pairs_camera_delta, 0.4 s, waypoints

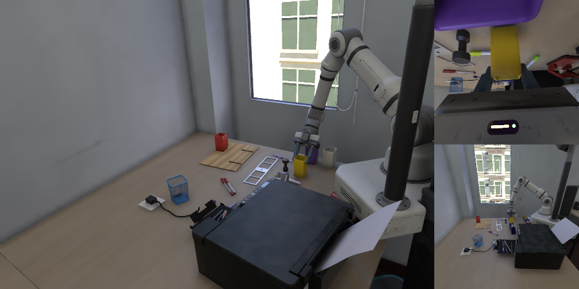R 374 69 1422, -36 91 -21, 80 18 -56, 50. Base. Camera 785, -9 -90 -43

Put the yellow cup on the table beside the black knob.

position x=+1 y=+5 z=+3 grip=-3 | base forward=+0 left=+0 turn_left=+0.0
